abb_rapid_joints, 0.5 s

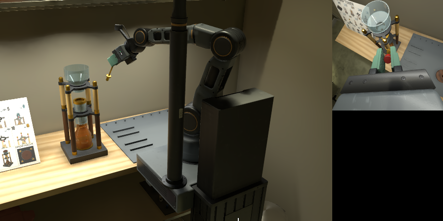R joints -26 -26 127 12 27 -13, 393 184 461, 67 43 -60, 53 -85 -2, 17. Torso joints 588. Base. Camera -929 735 880, 78 -47 -41, -51 -86 2
MoveAbsJ [-26.3,-26.4,126.7,11.6,27.4,-13.0], vmax, fine, tool0;
g_MoveTo 16.6;
Set_torso [588.5];
Set_base [0.0,0.0,0.0];

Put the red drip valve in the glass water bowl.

MoveAbsJ [-41.3,-19.1,113.5,-28.2,30.4,35.1], vmax, fine, tool0;
g_MoveTo 0.0;
Set_base [-0.1,0.0,0.0];
